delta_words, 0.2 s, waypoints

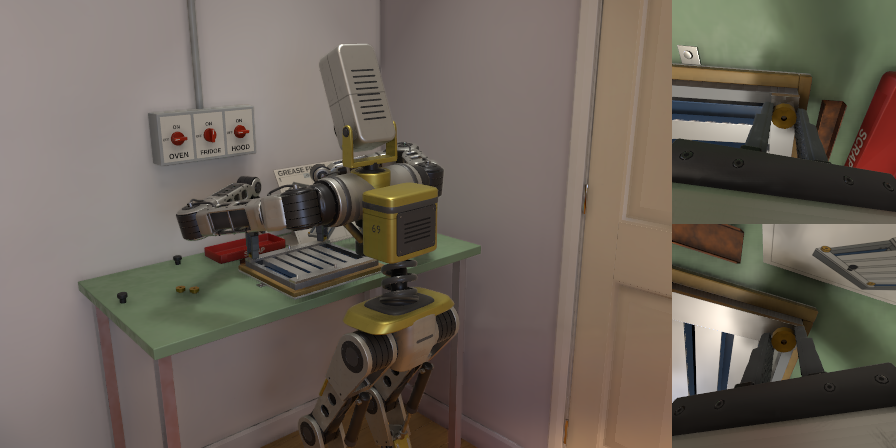R -60 593 1978, 0 100 0, 38 0 92, 26. L -270 593 1815, 0 100 0, -49 0 87, 26. Base. Camera 652, -1 27 96, 100 3 0

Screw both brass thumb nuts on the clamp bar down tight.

R cw 28 close 6 L right 0 cw 28 close 6 B500500500
